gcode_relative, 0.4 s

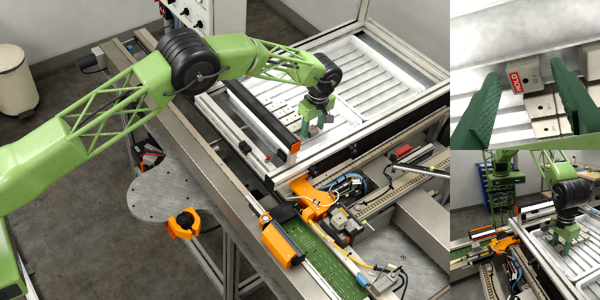R 1124 30 168, 1 0 -100, -99 -12 -1, 55. Base. Camera 344 -884 1380, 30 59 -74, 89 -45 0

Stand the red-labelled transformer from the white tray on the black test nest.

G91 G1 X0.1 Y-0.1 Z-3.6 A0.0 B0.0 C0.0 S22.0
